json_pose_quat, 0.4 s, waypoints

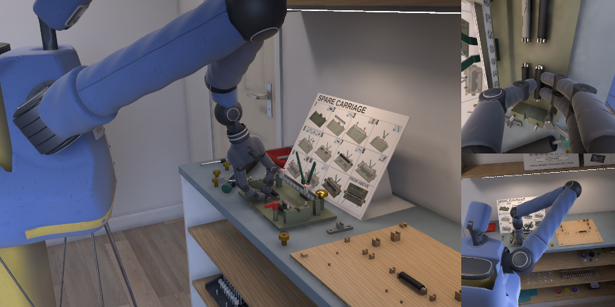R 605 -87 41, 35 8 -93, -91 -19 -36, 5, tips 0 -14 177, 15 14 178, -15 14 178. Base. Camera 323 -1454 597, 13 94 -30, 99 -15 -5
{"arm": {"position": [0.605, -0.087, 0.041], "rotation": [0.144, -0.762, 0.622, -0.112], "gripper": 0.005, "thumb": [0.000, -0.014, 0.177], "index": [0.015, 0.014, 0.178], "middle": [-0.015, 0.014, 0.178]}, "base": [0.000, 0.000, 0.000]}

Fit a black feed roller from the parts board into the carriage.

{"arm": {"position": [0.605, -0.087, 0.040], "gripper": 0.012, "thumb": [0.000, -0.018, 0.177], "index": [0.015, 0.017, 0.179], "middle": [-0.015, 0.018, 0.179]}, "base": [0.000, 0.001, 0.000]}
